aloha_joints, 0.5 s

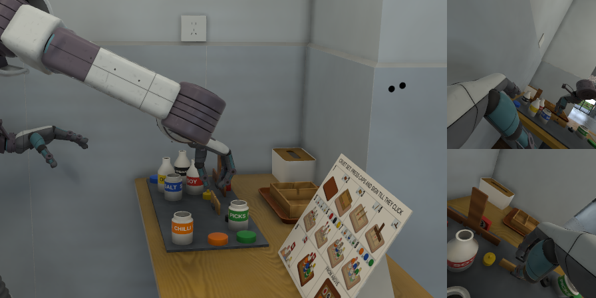R joints 68 57 -79 117 23 -85 98, 631 -283 86, 4 -2 -100, 84 -54 5, 20, tips 21 38 154, 34 78 155, 9 78 154. L joints -27 29 -4 134 80 -11 0, 373 115 140, 35 -85 -38, -92 -25 -29, 119, tips 21 14 152, 30 -130 154, 6 -130 154. Torso joints 531. Base. Camera -662 -1641 672, 68 69 -25, 72 -70 2
[-0.468, 0.513, -0.071, 2.341, 1.402, -0.188, -0.007, 1.00, 0.021, 0.014, 0.152, 0.030, -0.130, 0.154, 0.006, -0.130, 0.154, 1.180, 0.991, -1.379, 2.035, 0.397, -1.476, 1.713, 0.17, 0.021, 0.038, 0.154, 0.034, 0.078, 0.155, 0.009, 0.078, 0.154, 0.531, 0.000, 0.000, 0.000]

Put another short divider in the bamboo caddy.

[-0.469, 0.514, -0.072, 2.342, 1.404, -0.186, -0.009, 1.00, 0.021, 0.014, 0.152, 0.030, -0.130, 0.154, 0.006, -0.130, 0.154, 1.126, 0.960, -1.391, 1.975, 0.339, -1.430, 1.733, 0.01, 0.021, 0.049, 0.154, 0.034, 0.067, 0.155, 0.009, 0.070, 0.154, 0.531, 0.000, 0.000, 0.000]
